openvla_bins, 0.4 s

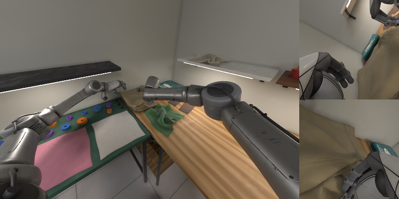R 3 22 782, 0 84 55, 3 -54 84, 3, tips 17 40 135, 25 60 135, 6 60 135, -11 61 131. L -233 -73 824, 12 30 95, -75 66 -11, 45, tips 13 -20 134, 25 -81 135, 7 -81 136, -11 -82 131. Base. Head 15 33. Camera 497, 0 -84 -55

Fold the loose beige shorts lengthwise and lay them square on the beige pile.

128 131 129 128 128 128 8 128 129 129 128 128 128 129 129 129 128 128 128 128 128 128 128 128 128 111 128 128 128 128 128 128 128 128 128 128 128 128 128 128 128 128 128
